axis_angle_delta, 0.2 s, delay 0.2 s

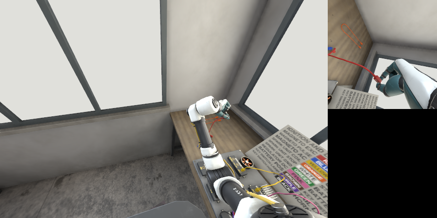R 430 -493 317, -35 -72 -61, 90 -44 1, 1, tips 17 36 124, 16 58 126, 7 45 62, -10 43 56, -22 41 51. Base. Camera 84 -40 738, 75 -19 -63, -25 -97 -1

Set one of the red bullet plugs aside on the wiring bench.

position: -0.1 -0.4 0.5; rotation: -0.55 0.24 -0.80 0.7; gripper: 0.0; thumb: -0.1 0.9 -0.3; index: 0.1 -1.0 -0.3; middle: 0.0 0.0 0.0; ring: 0.0 0.0 0.0; little: 0.1 -0.1 0.1
base: 0.0 0.0 0.0
